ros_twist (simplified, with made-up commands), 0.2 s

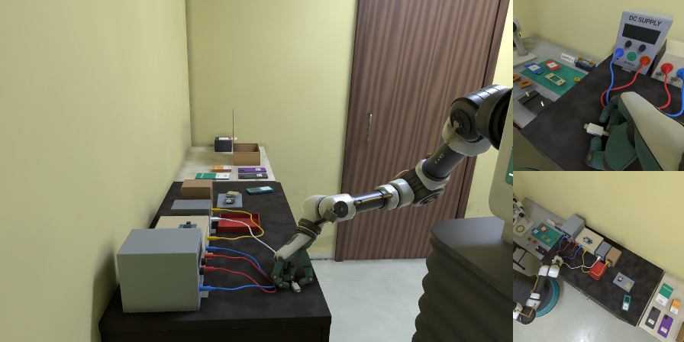R 363 -281 -3, -4 48 -87, 100 9 0, 14, tips 17 27 106, 17 68 107, 6 43 74, -10 40 66, -22 39 60. Base. Camera 595 436 538, -17 -94 -30, -98 17 1

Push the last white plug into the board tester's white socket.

twist: {linear: {x: -0.001, y: 0.000, z: -0.005}, angular: {x: 0.00, y: 0.00, z: 0.00}}
gripper: {position: 0.014}
thumb: {thumb_x: 0.000, thumb_y: 0.000, thumb_z: 0.000}
index: {index_x: 0.000, index_y: 0.000, index_z: 0.000}
middle: {middle_x: 0.000, middle_y: 0.000, middle_z: 0.000}
ring: {ring_x: 0.000, ring_y: 0.000, ring_z: 0.000}
little: {little_x: 0.000, little_y: 0.000, little_z: 0.000}
cmd_vel: {linear: {x: 0.000, y: 0.000}, angular: {z: 0.00}}
